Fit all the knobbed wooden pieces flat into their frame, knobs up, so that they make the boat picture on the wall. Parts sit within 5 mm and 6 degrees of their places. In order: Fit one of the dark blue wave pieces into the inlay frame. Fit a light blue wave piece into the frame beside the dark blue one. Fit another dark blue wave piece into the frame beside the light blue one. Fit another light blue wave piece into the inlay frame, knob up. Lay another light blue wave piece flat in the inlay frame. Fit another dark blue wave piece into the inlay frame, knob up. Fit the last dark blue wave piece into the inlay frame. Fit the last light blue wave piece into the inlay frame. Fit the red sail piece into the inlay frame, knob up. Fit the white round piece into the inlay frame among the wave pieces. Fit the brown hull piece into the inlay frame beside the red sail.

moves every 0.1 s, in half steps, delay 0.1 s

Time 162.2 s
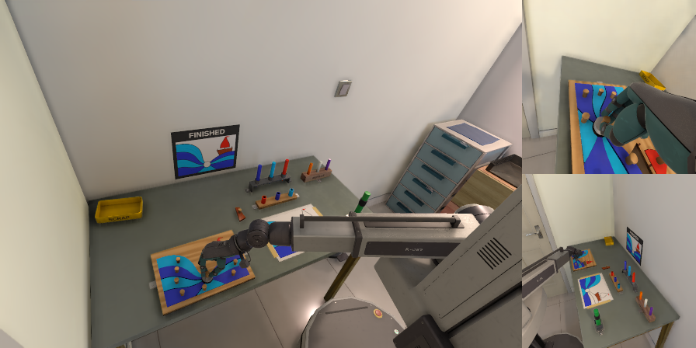C538 R485699366482595476403486518006t515537621i523560622m506557623r492529569l483530561e547651375

hold
R502502500508500505500
R502506496513500507500
R504508496513500507500
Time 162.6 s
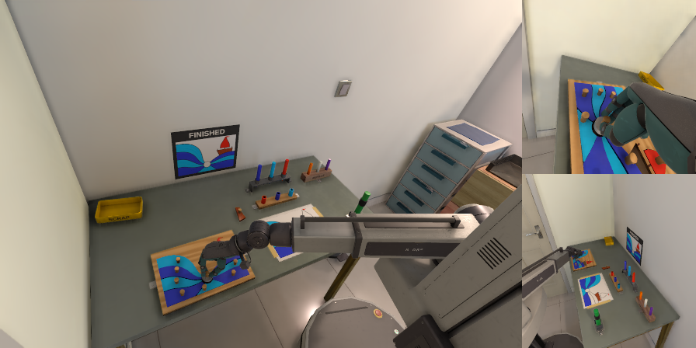C538 R485700366480596479403484517006t515537621i523560622m506557623r492529569l483530561e547651375

R502508496510500505500
R502506496506500503500
R504502498
R504500498498500500500
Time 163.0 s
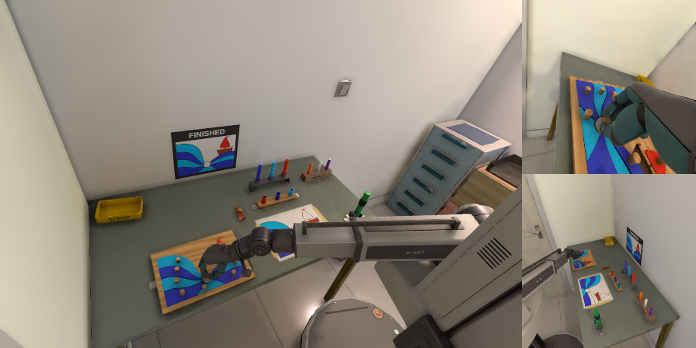C538 R485702365477596485403480516006t515537621i523561622m506557623r492529569l483530561e549654371

R504502498494500497500
R502504502488500495500
R499504508483500490500l500500501
R497506510485500491500
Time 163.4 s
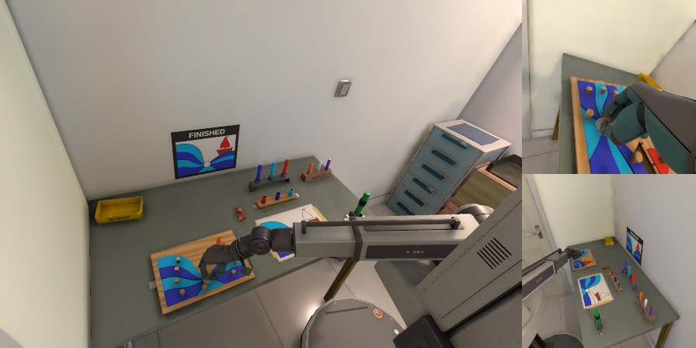C538 R486702364480596480403483517006t515538621i523562622m506558623r492529569l483530561e549654372

R499506510489500493500t500502499i499496499
Ri499496499m500499500
Rt499500500
hold
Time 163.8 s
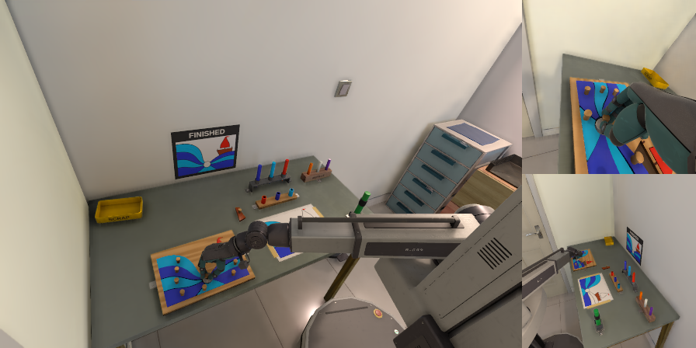C538 R485702365483595474402488518006t516539621i523563623m506557623r492529569l483530561e546653376

hold
R500500500
R498496500
R498496500498500504500
R500496500493500507500t500503499i500498500
R504500502489500513500
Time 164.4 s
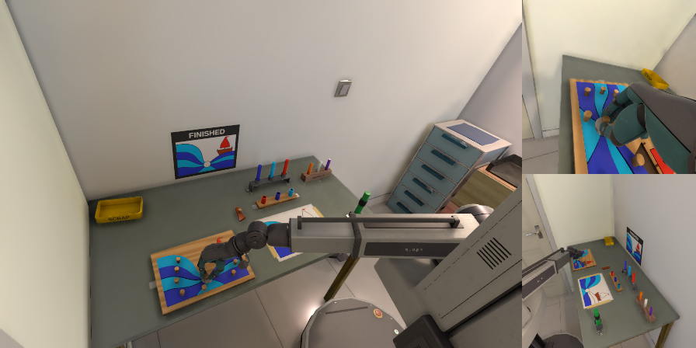C538 R485702365482595473403487518007t515537621i523561622m506557623r492529569l483530561e546653376

R507504507487500515500
R507506507491500511500t501503499
R505504506
R504500504
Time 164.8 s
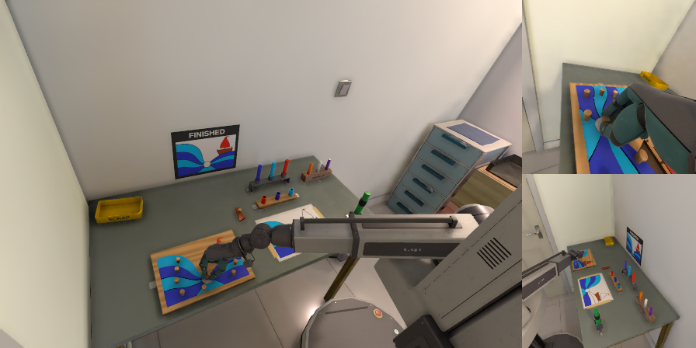C538 R485703365475591466404480519007t515537621i523561623m506557623r492529569l483530561e550657378

hold
hold
R502500502
hold
hold
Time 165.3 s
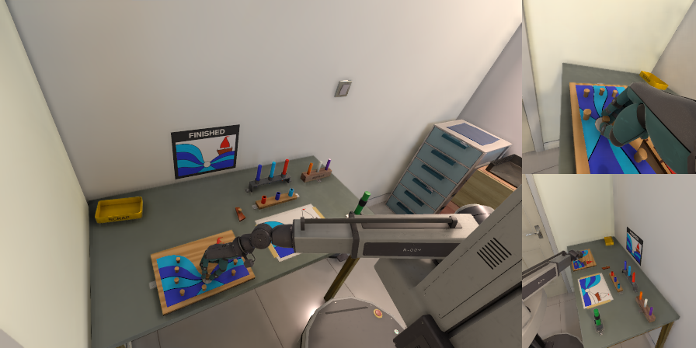C538 R486703366474591466404480519007t515537621i523561623m506557623r492529569l483530561e550658379

R502496502t500501500i500499500r500500499
Rt499500500i500501500m500499500r500500501l500500501
Rt500499500m500501500r499500500l499500500
R500496502i500501500r500500499l501500500
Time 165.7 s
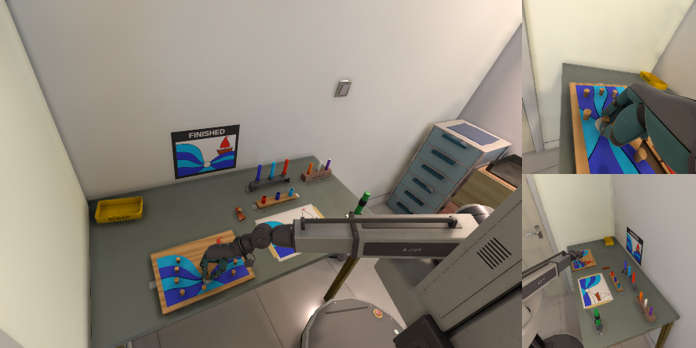C538 R486703366474591466404480519008t515536622i523561623m506557624r492529569l482530561e550658379

Rt500499500i500501500m500502500r500500499l501500500
R502494502t500498500i500502500m500502500l501500500
R502492502t500495500i500505500m500506500r500500501l500500501
R502488502t500491500i500510500m500511499r500501503l500501505
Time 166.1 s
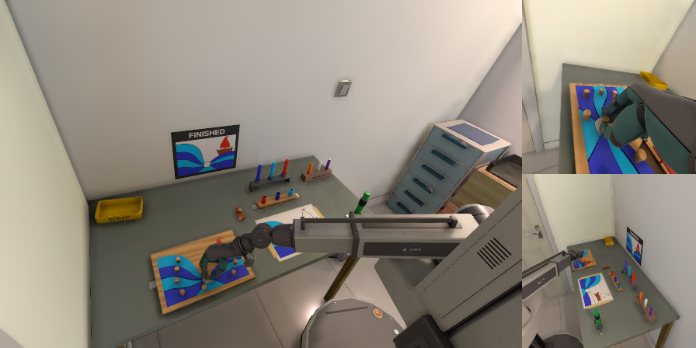C538 R486702366475591466404480519011t515535622i523563623m506559624r492529569l482530561e550657379

R502478502t500492500i500507500m500510499r499502505
R502468504i500503500r499502505l500501505
R503464510l500502506
R508466521500498498500r500501503l500501504
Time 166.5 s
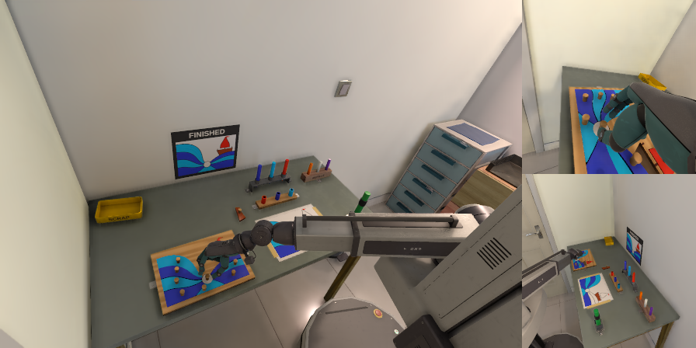C538 R486698366474591466404480519029t515526622i523571623m506570623r491530574l482531566e551654379

R514476547502496496500
R522490572503494494500r500500502l500501502
R526496591503494494500
R529498599505494492500t500499500
